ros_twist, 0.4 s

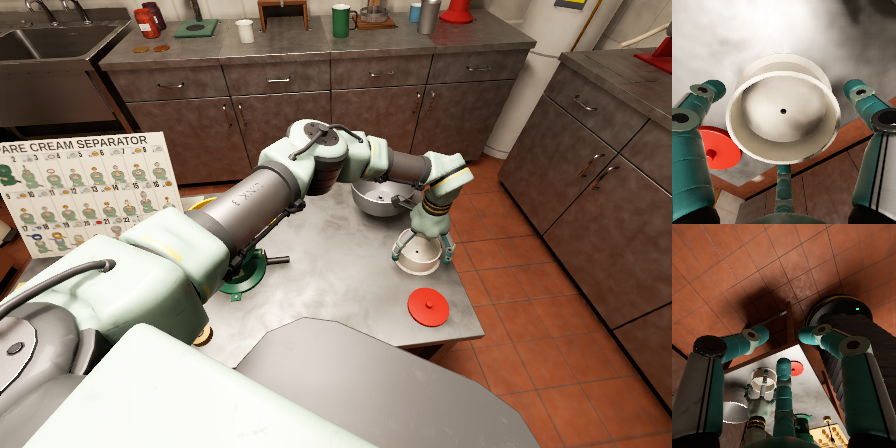R 501 -402 1069, 0 0 -100, -89 45 0, 37, tips 0 -27 147, 23 13 146, -23 13 146. L 573 2 810, 0 0 -100, 94 33 1, 130, tips 0 74 147, 63 -36 147, -63 -36 147. Base. Head 24 50. Camera 97 28 1411, 58 26 -77, 40 -92 0

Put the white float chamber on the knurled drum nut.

right_twist: {linear: {x: 0.000, y: 0.000, z: 0.000}, angular: {x: 0.00, y: 0.00, z: 0.00}}
right_gripper: {position: 0.038}
right_thumb: {thumb_x: 0.000, thumb_y: 0.000, thumb_z: 0.000}
right_index: {index_x: 0.000, index_y: 0.000, index_z: 0.000}
right_middle: {middle_x: 0.000, middle_y: 0.000, middle_z: 0.000}
left_twist: {linear: {x: 0.000, y: 0.000, z: 0.000}, angular: {x: 0.00, y: 0.00, z: 0.00}}
left_gripper: {position: 0.125}
left_thumb: {thumb_x: 0.000, thumb_y: -0.020, thumb_z: 0.000}
left_index: {index_x: -0.011, index_y: 0.005, index_z: 0.001}
left_middle: {middle_x: 0.009, middle_y: 0.006, middle_z: 0.000}
cmd_vel: {linear: {x: 0.000, y: 0.000}, angular: {z: 0.000}}
head: {pan: 0.00, tilt: 0.00}
